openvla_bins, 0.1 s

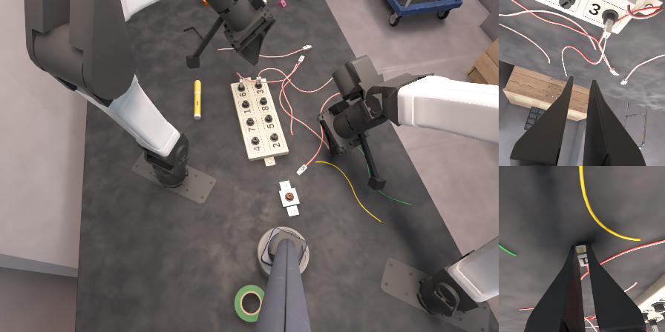R 208 -33 663, -17 15 97, -86 45 -22, 10. L 5 -248 636, 57 25 78, -34 -80 50, 17. Camera 593, 0 -44 -90

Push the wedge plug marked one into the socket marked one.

128 128 128 128 128 128 0 135 136 122 116 122 112 58
